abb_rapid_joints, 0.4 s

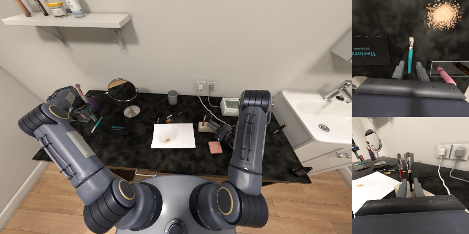R joints 6 60 -41 117 115 98 7, 487 -225 78, 75 65 -12, 65 -76 0, 17. L joints 36 51 3 47 -20 71 -40, 529 571 74, 0 0 -100, 17 99 0, 33. Torso joints 444. Head 0 52. Camera 48 1 711, 62 0 -79, 0 -100 0
T_ROB_R: MoveAbsJ [5.6,60.1,-41.1,116.8,115.0,98.4,7.4], vmax, fine, tool0;
T_ROB_R: g_MoveTo 17.5;
T_ROB_L: MoveAbsJ [36.5,51.3,2.8,47.0,-19.6,70.8,-39.9], vmax, fine, tool0;
T_ROB_L: g_MoveTo 32.9;
Set_torso [444.0];
Set_head [0.0,51.9];

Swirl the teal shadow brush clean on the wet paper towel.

T_ROB_R: MoveAbsJ [7.1,59.4,-41.5,117.4,113.1,99.1,6.7], vmax, fine, tool0;
T_ROB_R: g_MoveTo 17.6;
T_ROB_L: MoveAbsJ [38.0,54.1,2.3,49.5,-19.7,65.2,-39.2], vmax, fine, tool0;
